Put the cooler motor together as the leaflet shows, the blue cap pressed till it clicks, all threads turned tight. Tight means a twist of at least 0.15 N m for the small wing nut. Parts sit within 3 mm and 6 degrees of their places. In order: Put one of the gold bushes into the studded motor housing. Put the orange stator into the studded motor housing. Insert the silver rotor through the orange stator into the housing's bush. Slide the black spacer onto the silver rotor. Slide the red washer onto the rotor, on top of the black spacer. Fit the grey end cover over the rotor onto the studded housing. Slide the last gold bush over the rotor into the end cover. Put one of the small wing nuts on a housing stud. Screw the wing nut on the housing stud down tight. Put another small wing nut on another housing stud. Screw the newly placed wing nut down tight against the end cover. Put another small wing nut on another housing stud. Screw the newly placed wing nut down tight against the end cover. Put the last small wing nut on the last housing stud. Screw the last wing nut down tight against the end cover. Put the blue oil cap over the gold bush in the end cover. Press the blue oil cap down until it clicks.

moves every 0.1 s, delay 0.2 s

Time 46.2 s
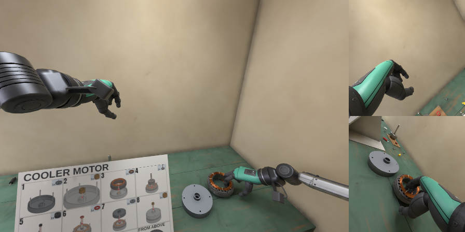C522 R567630345485598512423481561045t515516625i523578625m506575624r490540566l479539560e621556255 L454533342506582556492557418015t515474625i515432625m507457574r490460566l479461559e381545258

R508503468498496498500m500498500
R507503468498496498500m500500501
R506503469
R504503475498497499500i501490498m500502500
R503503482m500503500
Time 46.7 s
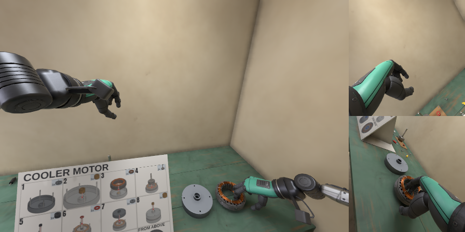C522 R571629331488599510420484557044t515516625i523578625m506573625r490540566l479539560e625550244 L454533342506582556492557418015t515474625i515432625m507457574r490460566l479461559e381545258

R502503489498498499500
hold
Ri501491499m500501500
hold
hold
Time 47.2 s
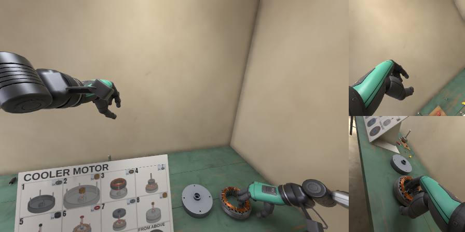C522 R572630326488599509419485556044t515516625i524575624m506576625r490540566l479539560e626548240 L454533342506582556492557418015t515474625i515432625m507457574r490460566l479461559e381545258

Ri500495500
hold
R500502500i500497501
R500500502
R501494504i499499500
R501487506500499500500i499501500
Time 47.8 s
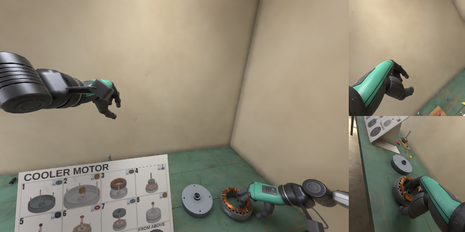C522 R572629326488599509418485556043t515516625i524572625m506577625r490540566l479539560e626548240 L454533342506582556492557418015t515474625i515432625m507457574r490460566l479461559e381545259

R501479506500496501500i499503500
R502475505500493501500i500505500
R503476506501486502500
R504480507502481504500
R503485507502483504500i500501500
